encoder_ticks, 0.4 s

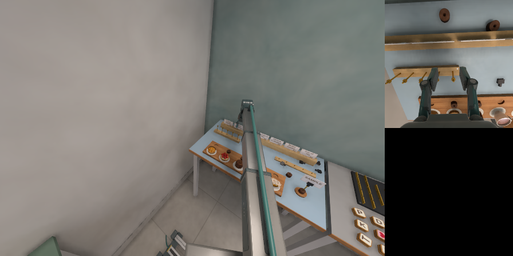R joints 7 94 213 213 -2 -89 24, 947 -115 124, 9 -5 -99, -51 -86 0, 47. Torso joints 652. Base. Camera 40 181 795, 78 10 -62, 13 -99 0
2125,3122,213,213,2022,1035,2319,47,652,0,0,2048

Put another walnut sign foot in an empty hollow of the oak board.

2148,3108,260,260,2007,1092,2297,47,652,0,0,2048
